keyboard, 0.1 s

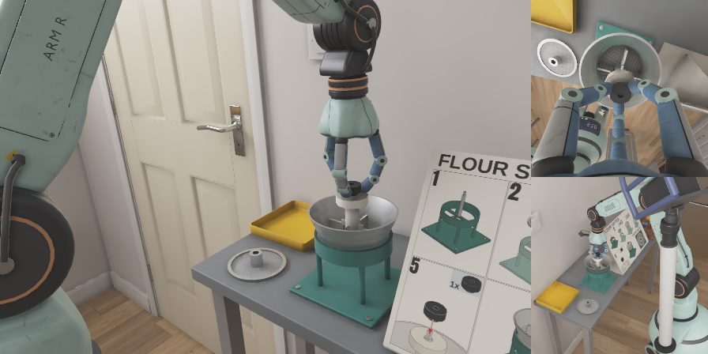R 119 258 637, 0 100 0, 53 0 -84, 23, tips 0 -19 146, 19 11 147, -16 8 146. Base. Camera 457, -3 34 94, 100 9 0

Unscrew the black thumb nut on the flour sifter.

> w1 q12 x15
